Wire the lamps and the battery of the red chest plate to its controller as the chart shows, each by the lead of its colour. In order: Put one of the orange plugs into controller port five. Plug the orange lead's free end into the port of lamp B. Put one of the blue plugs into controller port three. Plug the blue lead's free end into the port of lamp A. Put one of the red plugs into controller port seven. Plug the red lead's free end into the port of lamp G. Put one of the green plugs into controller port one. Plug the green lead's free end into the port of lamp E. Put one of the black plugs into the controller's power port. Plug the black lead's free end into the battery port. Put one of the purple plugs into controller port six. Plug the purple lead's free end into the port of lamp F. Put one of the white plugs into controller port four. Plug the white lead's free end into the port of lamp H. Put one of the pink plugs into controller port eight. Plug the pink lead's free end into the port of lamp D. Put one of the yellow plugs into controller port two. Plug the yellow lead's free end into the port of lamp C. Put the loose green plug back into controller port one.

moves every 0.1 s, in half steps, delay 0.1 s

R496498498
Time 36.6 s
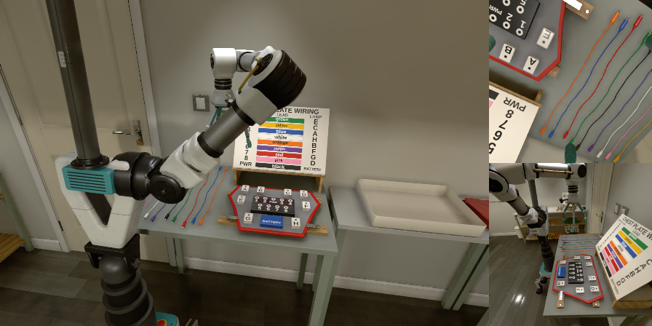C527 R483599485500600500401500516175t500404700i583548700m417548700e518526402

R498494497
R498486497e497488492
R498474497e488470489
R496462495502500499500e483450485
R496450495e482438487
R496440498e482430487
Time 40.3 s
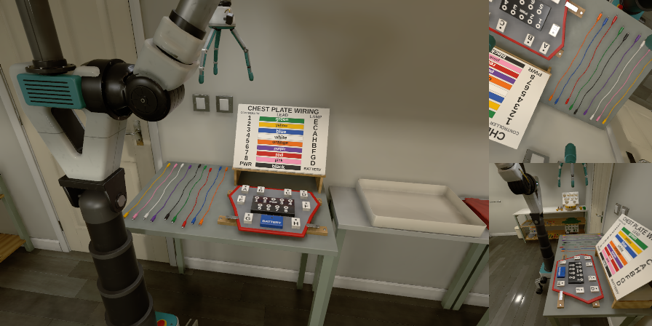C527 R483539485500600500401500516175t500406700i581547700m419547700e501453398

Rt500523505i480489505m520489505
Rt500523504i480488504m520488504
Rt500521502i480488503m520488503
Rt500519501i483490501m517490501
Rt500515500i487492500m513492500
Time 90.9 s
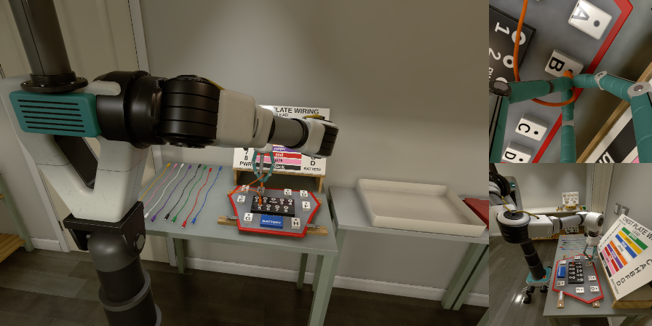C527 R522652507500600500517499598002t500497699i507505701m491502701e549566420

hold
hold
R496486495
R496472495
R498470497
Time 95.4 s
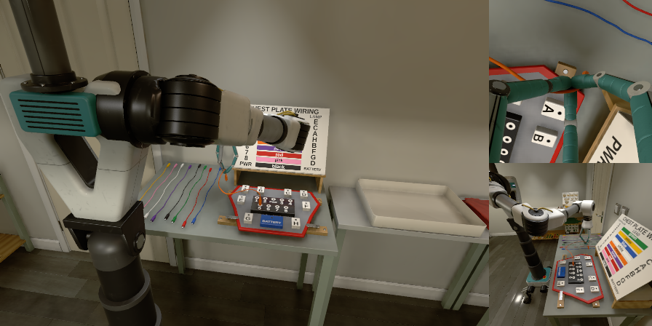C527 R478645510500600500530501595000t500495699i505503699m495503699e531571435

R462554500
R473552496
R484548490i496497498
R491532492
R495516494
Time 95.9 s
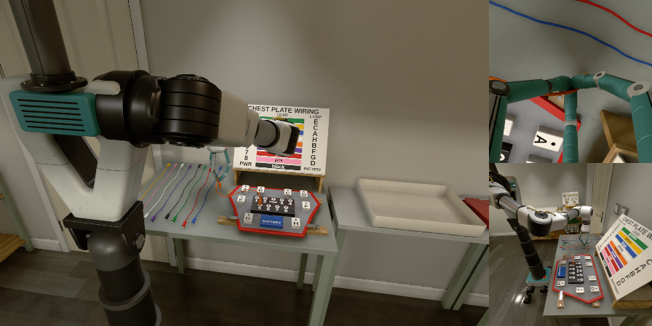C527 R473656509500600499530501595000t500495699i505503699m495503699e527575436

hold
hold
hold
hold
R498504497
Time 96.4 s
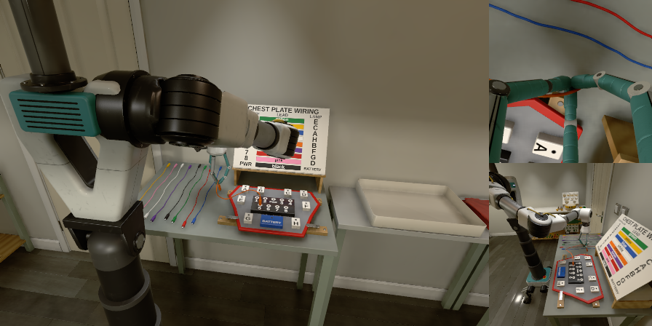C527 R472657509500600500530500595000t500495699i505503699m495503699e527575436

R498512494
R497522490
R496528483
R497528477
R495524471
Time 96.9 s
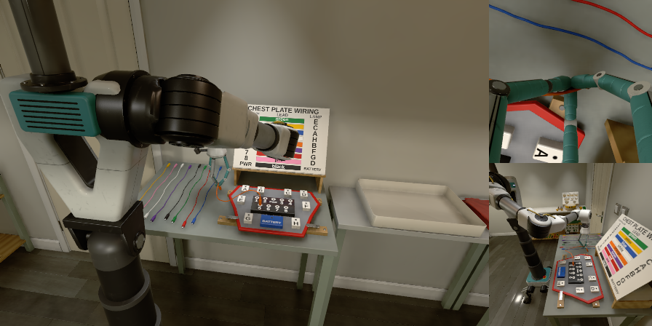C527 R472661508499600500530500595000t500495699i505503699m495503699e527578434

R494520467
R493516465
R493514465
R491514466
R495512471
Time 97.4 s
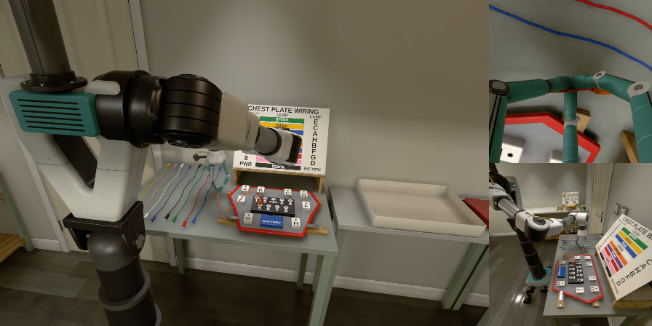C527 R471665502500600500530500595000t500495699i505503699m494503699e530580431

R494508477
R496504485
hold
hold
R498498497
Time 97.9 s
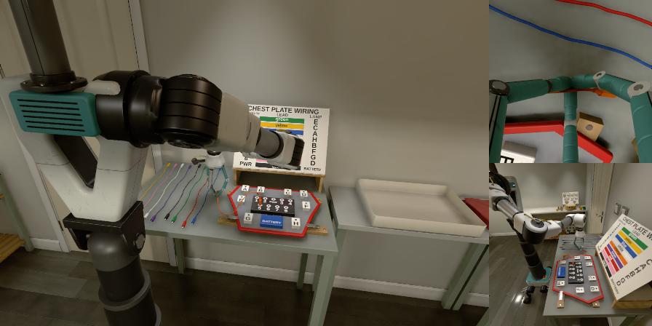C527 R471667498499600500531500595000t500495699i505503699m495503699e530581429

hold
hold
hold
hold
hold
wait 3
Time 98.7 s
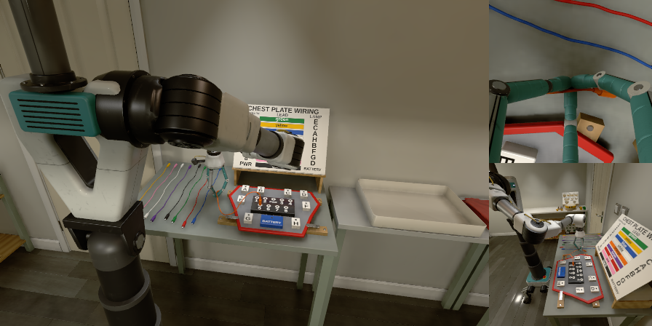C527 R471667498499600500530500595000t500495699i505503699m495503699e530581429

hold
hold
hold
hold
hold
hold
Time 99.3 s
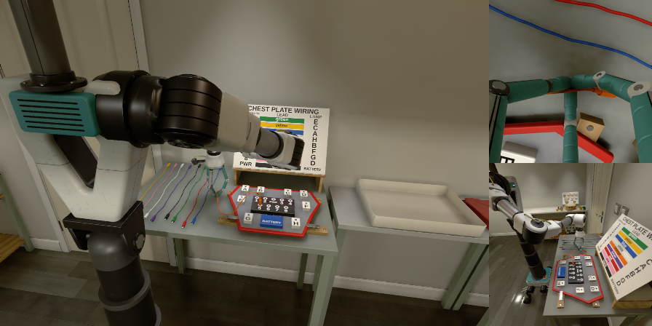C527 R471667498499600500530500595000t500495699i505503699m495503699e530581429

hold
hold
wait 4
R496498498502502496500t500495501i503501501m497501501
R493500498502502493500t500490501i508504501m492504501
R488500497501500489500t500485500i512507500m488507500
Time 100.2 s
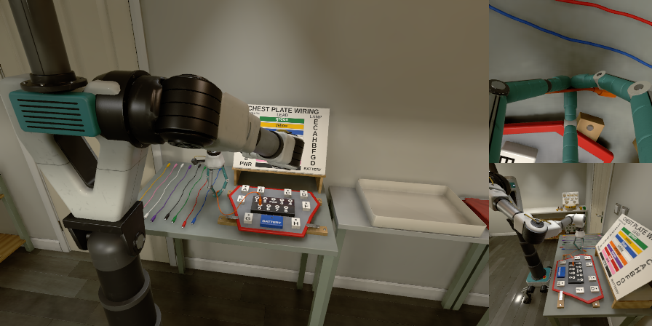C527 R471667498501600500531499595006t500490699i508504700m492504700e530582429

R483502495502500486500t500484500i515509500m485509500
R482502494503500485500t500483500i515509500m485509500
R482502494505500483500t500483500i515509500m485509500
R482500494505500483500t500486500i513507500m488507500
R482502494505500481500
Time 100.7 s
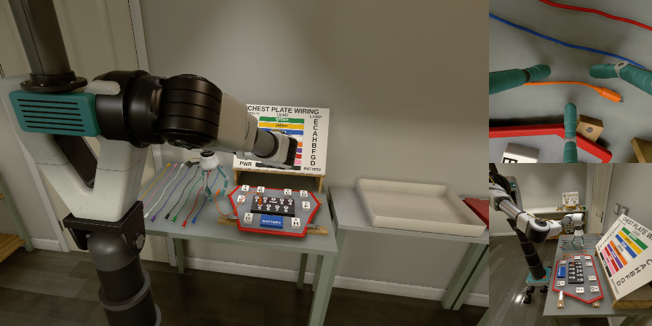C527 R469668497511599502531495595060t500463699i531518699m469518700e525583432

R481502495503500482500
R481502495503500482500i501501500
R481502495503500482500e469500519
R481502495505500481500
R481502495505500481500
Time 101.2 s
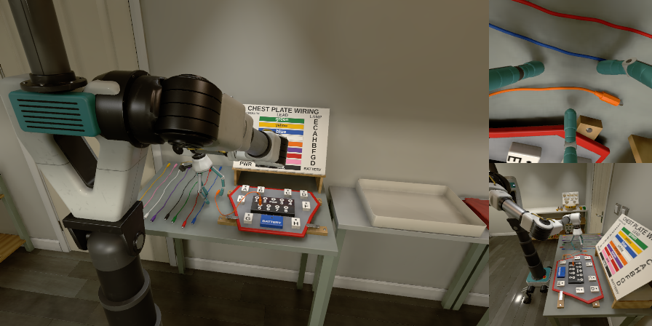C527 R466669497523597505530489595067t500460699i535520699m466520700e519583436

R481502495503500482500
R482502494503500482500
R483502495505500483500
R485502494504500486500
R486500496503500488500
